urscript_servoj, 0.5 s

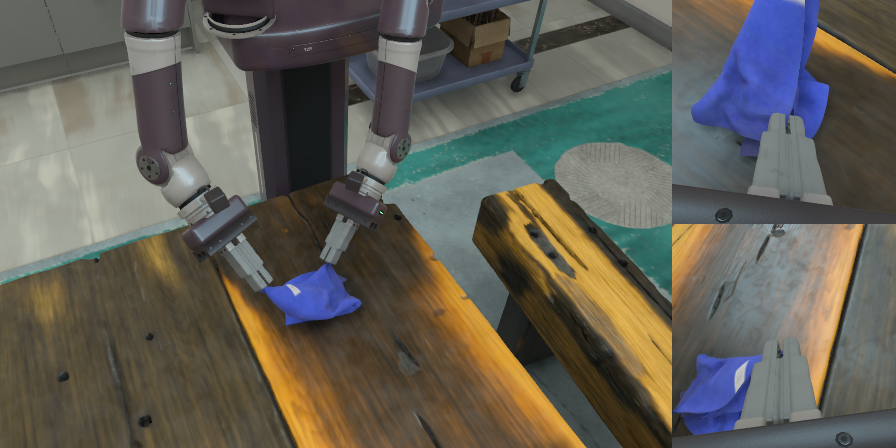R joints 38 32 55 78 104 45 19, 491 -330 156, 69 33 -65, 43 -90 0, 3. L joints -38 45 78 39 147 34 12, 412 -178 55, 36 -68 -64, -88 -47 0, 2. Torso joints 783. Camera 1054 -474 865, -63 30 -72, 43 90 0
servoj([0.6590, 0.5651, 0.9537, 1.3619, 1.8084, 0.7781, 0.3351]) # right
rq_move(248) # right
servoj([-0.6713, 0.7808, 1.3621, 0.6820, 2.5699, 0.6005, 0.2163]) # left
rq_move(251) # left
set_torso([0.783])

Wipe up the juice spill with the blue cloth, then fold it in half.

servoj([0.6593, 0.5660, 0.9526, 1.3617, 1.8056, 0.7787, 0.3360]) # right
rq_move(255) # right
rq_move(255) # left
